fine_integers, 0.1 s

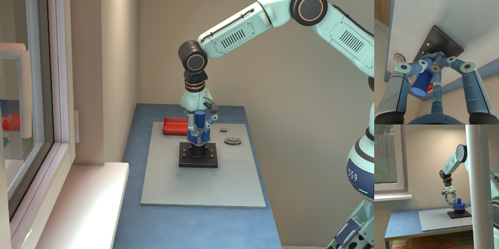R 519 -181 123, -18 -19 -96, 96 -26 -13, 21, tips 0 -20 147, 17 6 145, -14 10 146. Base. Camera 1174 1484 781, -33 -88 -34, -94 34 3
51864,-18062,12262,24278,18869,-4081,2121,0,-1977,14655,1750,617,14548,-1416,1025,14623,0,0,0

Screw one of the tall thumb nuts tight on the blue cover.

51786,-18063,12315,18311,23931,-3724,2454,0,-1922,14652,1728,825,14609,-1409,895,14628,-7,11,-2
